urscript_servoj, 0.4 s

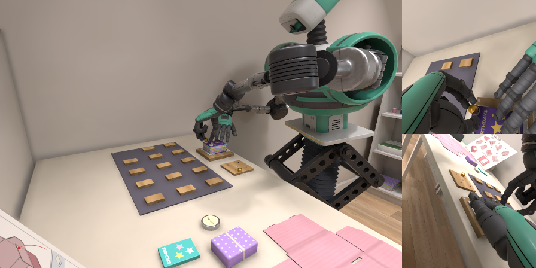R joints -13 34 3 132 75 -69 -52, 338 -134 1, 10 27 -96, 32 90 29, 28, tips 55 104 74, 27 141 100, 4 153 102, -18 145 98, -40 124 84. L joints 102 30 -106 119 49 -59 71, 439 -46 65, 1 -2 -100, -85 53 -2, 19, tips 15 -30 124, 23 -63 125, 6 -64 125, -10 -40 66, -21 -39 60. Torso joints 219. Base. Camera 578 820 362, -13 -94 -31, -99 14 -1
servoj([-0.2241, 0.5984, 0.0509, 2.3059, 1.3070, -1.2109, -0.9038]) # right
rq_move(180) # right
set_thumb([0.055, 0.104, 0.074]) # right
set_index([0.027, 0.141, 0.100]) # right
set_middle([0.004, 0.153, 0.102]) # right
set_ring([-0.018, 0.145, 0.098]) # right
set_little([-0.040, 0.124, 0.084]) # right
servoj([1.7764, 0.5276, -1.8417, 2.0745, 0.8491, -1.0237, 1.2461]) # left
rq_move(206) # left
set_thumb([0.015, -0.030, 0.124]) # left
set_index([0.023, -0.063, 0.125]) # left
set_middle([0.006, -0.064, 0.125]) # left
set_ring([-0.010, -0.040, 0.066]) # left
set_little([-0.021, -0.039, 0.060]) # left
set_torso([0.219])
set_base([0.000, 0.000, 0.0000])

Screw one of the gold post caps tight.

servoj([-0.2019, 0.6141, 0.0241, 2.3026, 1.2673, -1.2323, -0.8660]) # right
rq_move(220) # right
set_thumb([0.055, 0.104, 0.075]) # right
set_index([0.027, 0.143, 0.097]) # right
set_middle([0.005, 0.134, 0.118]) # right
set_ring([-0.018, 0.144, 0.098]) # right
servoj([1.6762, 0.2019, -1.7422, 1.8868, 0.8813, -1.7434, 2.0799]) # left
rq_move(205) # left
set_torso([0.218])
